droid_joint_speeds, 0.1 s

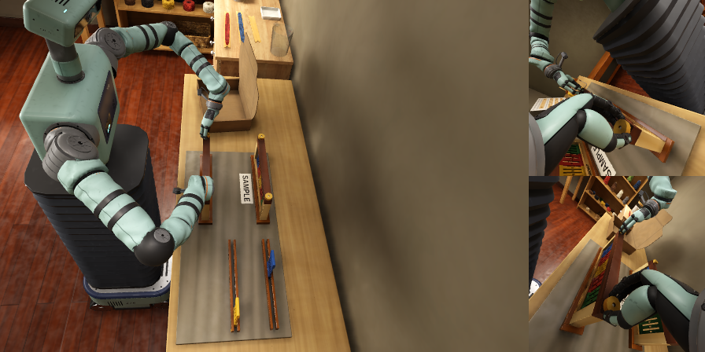R joints 59 59 -84 116 75 -39 14, 362 -102 981, -1 -1 -100, 33 94 -1, 20, tips 11 23 104, 20 55 105, 5 56 105. L joints 49 65 -69 101 130 -68 -60, 363 207 980, 0 0 -100, 32 95 0, 20, tips 13 -24 104, 21 -56 105, 5 -57 105. Torso joints 403. Base. Camera 353 -841 2058, 17 60 -78, 99 -9 14

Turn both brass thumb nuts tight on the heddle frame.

[-0.78, -0.31, 0.67, 0.45, -1.43, -1.60, 3.02, 0.94, 0.014, 0.017, -0.002, 0.000, 0.000, 0.000, -0.004, -0.011, -0.011, 0.32, -0.48, -0.13, -0.55, 0.57, -1.41, -0.95, 0.94, 0.000, 0.000, 0.000, 0.000, 0.000, 0.000, 0.000, 0.000, 0.000, 0.000, 0.000, 0.000, 0.00]
